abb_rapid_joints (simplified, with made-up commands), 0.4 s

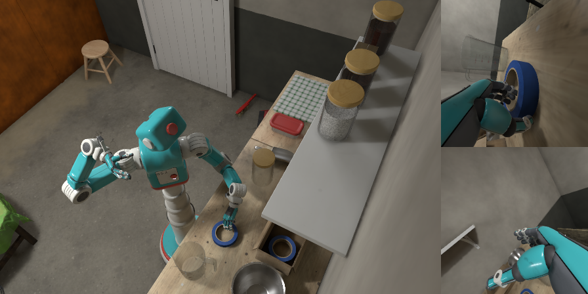R joints 108 56 -19 127 -88 84 -42, 221 -96 499, 26 97 -1, 96 -26 -9, 63, tips 10 -8 81, 14 69 82, 3 70 83, -8 70 80, -19 69 68. L joints -7 26 19 118 59 -73 -65, 306 216 23, 37 9 -92, -53 84 -13, 34, tips 10 -9 82, 14 -52 82, 3 -53 82, -8 -53 80, -18 -54 72. Torso joints 399. Camera 932 74 1443, -59 12 -80, 25 97 -5
T_ROB_R: MoveAbsJ [107.8,56.1,-18.5,127.0,-88.1,83.7,-42.0], v10, fine, tool0;
T_ROB_R: g_MoveTo 63.4;
T_ROB_R: Set_thumb [9.8,-7.6,81.3];
T_ROB_R: Set_index [13.9,69.4,82.1];
T_ROB_R: Set_middle [2.6,69.8,82.7];
T_ROB_R: Set_ring [-8.3,70.1,80.3];
T_ROB_R: Set_little [-18.6,68.6,67.6];
T_ROB_L: MoveAbsJ [-6.6,25.7,18.6,118.3,59.4,-73.3,-65.1], v10, fine, tool0;
T_ROB_L: g_MoveTo 33.8;
T_ROB_L: Set_thumb [9.8,-9.0,81.9];
T_ROB_L: Set_index [13.7,-52.3,82.4];
T_ROB_L: Set_middle [2.8,-53.0,82.5];
T_ROB_L: Set_ring [-8.0,-52.7,79.9];
T_ROB_L: Set_little [-18.1,-54.4,72.2];
Set_torso [399.2];

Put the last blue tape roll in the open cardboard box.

T_ROB_L: MoveAbsJ [-6.8,25.4,18.4,117.4,59.3,-72.5,-66.0], v10, fine, tool0;
T_ROB_L: g_MoveTo 28.0;
T_ROB_L: Set_thumb [9.8,-14.9,81.9];
T_ROB_L: Set_index [13.7,-47.3,82.4];
T_ROB_L: Set_middle [2.8,-48.0,82.5];
T_ROB_L: Set_ring [-8.0,-47.7,79.9];
T_ROB_L: Set_little [-18.1,-50.4,72.2];
